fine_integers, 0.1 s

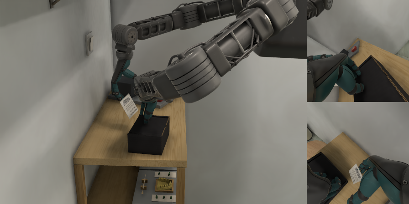R 512 42 1027, -52 -19 -83, 80 22 -55, 84, tips 15 -3 124, 21 96 125, 4 96 126, -13 97 122. L 435 99 954, 24 -13 -96, -9 98 -15, 26, tips 15 -26 124, 21 -68 126, 4 -67 125, -12 -68 122. Base. Camera 86 1262 1473, 25 -90 -35, -96 -27 -1
51212,4151,102701,-16431,-21951,6929,8363,1481,-265,12441,2109,9597,12544,386,9598,12581,-1256,9658,12151,43548,9884,95428,-1554,28922,-2050,2609,1508,-2634,12450,2107,-6772,12557,370,-6716,12486,-1204,-6797,12167,0,0,0

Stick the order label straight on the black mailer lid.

51228,4188,102707,-16430,-21953,6922,8307,1484,-254,12444,2012,9596,12544,391,9619,12581,-1248,9612,12158,43551,9942,94897,-1563,28888,-2099,2657,1566,-2557,12541,2137,-6794,12554,368,-6702,12480,-1207,-6794,12170,0,15,3
